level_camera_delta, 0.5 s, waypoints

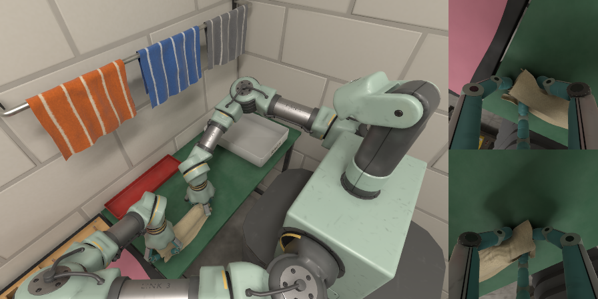R -97 792 477, 4 100 6, 99 -3 -15, 35, tips 0 -28 144, 20 12 143, -21 12 143. L -220 791 315, -4 100 -5, -37 3 93, 44, tips 0 32 145, 24 -14 144, -25 -14 144. Base. Camera 1625, -2 72 70, 100 3 0

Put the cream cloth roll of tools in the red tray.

R501501501499500500505t500501502i504502503m498501502 L500501500500501500501t500499501i502499502m499499502 B500500500
